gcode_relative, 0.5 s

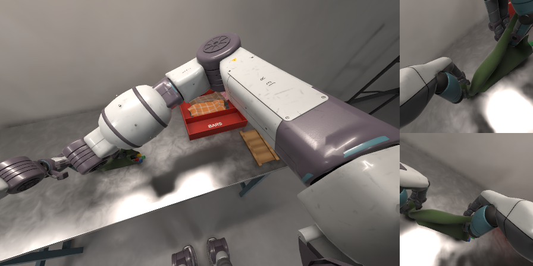R 533 241 101, 2 0 -100, 99 -13 2, 0, tips 22 53 151, 32 71 154, 6 67 152. L 541 411 39, -2 -4 -100, -98 19 1, 0, tips 14 -54 151, 32 -62 154, 4 -70 155. Base. Head -14 54. Camera 164 -18 673, 56 -14 -81, -25 -97 0

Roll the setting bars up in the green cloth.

T1 G91 G1 X0.1 Y0.2 Z10.7
T1 M100 (index) -0.3 -1.5 -0.6
T2 G91 G1 X-0.1 Y1.8 Z-2.7
